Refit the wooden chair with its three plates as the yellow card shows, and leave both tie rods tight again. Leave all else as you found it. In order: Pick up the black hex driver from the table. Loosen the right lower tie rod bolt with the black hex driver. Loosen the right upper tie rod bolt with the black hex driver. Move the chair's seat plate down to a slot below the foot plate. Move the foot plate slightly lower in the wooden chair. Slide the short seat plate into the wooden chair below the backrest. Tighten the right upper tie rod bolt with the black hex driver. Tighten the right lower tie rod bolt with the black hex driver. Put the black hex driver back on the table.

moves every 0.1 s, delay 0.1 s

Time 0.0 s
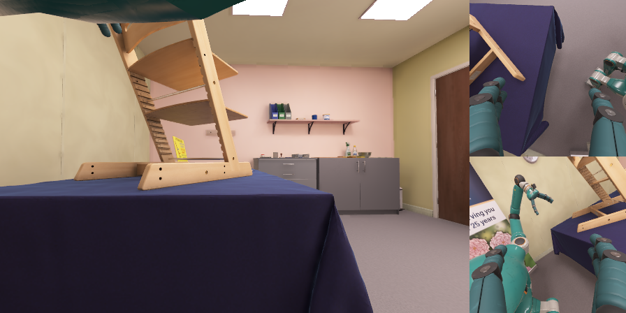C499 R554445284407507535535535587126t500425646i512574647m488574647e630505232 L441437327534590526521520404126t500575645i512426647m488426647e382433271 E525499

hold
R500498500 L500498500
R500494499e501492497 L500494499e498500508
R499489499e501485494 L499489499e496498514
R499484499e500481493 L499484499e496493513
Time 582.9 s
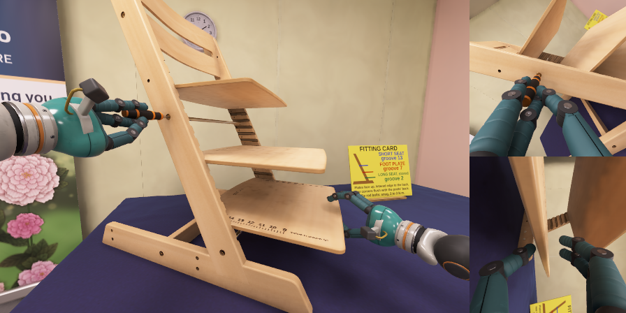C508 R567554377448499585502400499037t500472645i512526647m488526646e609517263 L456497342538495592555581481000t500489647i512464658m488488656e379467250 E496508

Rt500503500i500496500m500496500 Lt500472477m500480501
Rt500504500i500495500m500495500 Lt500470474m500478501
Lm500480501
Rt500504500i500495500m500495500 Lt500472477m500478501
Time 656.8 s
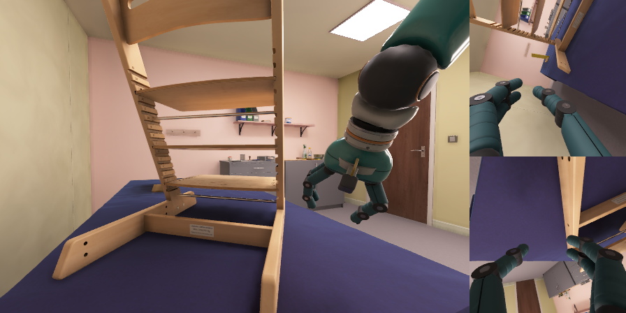C502 R546527342499583556416469544060t500461645i512538647m488538647e592421294 L413524272491510599532594493018t500485644i512453647m488449647e401520141 E469502

hold
hold
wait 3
R500499502
R501497505501501501500
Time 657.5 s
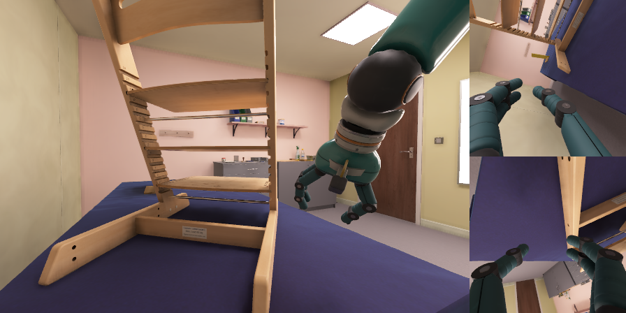C502 R544527343498583556415469543060t500461645i512538647m488538647e590421296 L412524270489510599532594494018t500485644i512453647m488449647e402520139 E468501

R502495510503502502500e511506500
R504494515504503503500e517511501
R505492519504504503500e518512500
R506491522505505504500e520515500
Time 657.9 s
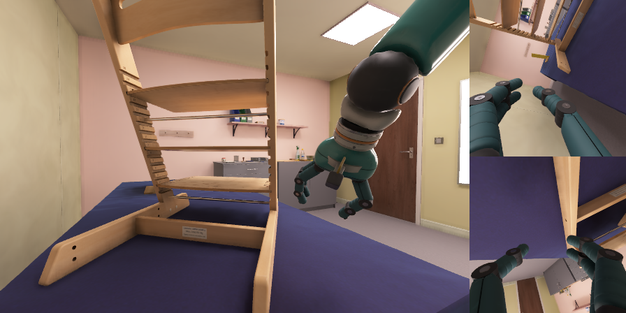C502 R545526347497581559417465544060t500461645i512538647m488538647e594423296 L412524270489510599532594494018t500485644i512453647m488449647e402520139 E468501

R506490524505506505500e523519501
R507491526505506505500e524523503
R507493528505506505500e523528505
R506496528504507506500e521533507
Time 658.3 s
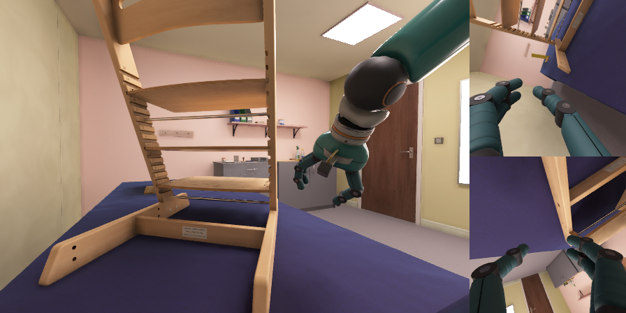C502 R547522358497576565424457548060t500461645i512538647m488538647e604431296 L412524270489510599532594494018t500485644i512453647m488449647e402520139 E468501

R503499527503507506500e518536510
R499503526502506505500e514539514
R494507525501504504500
R488511524500503504500e500542521
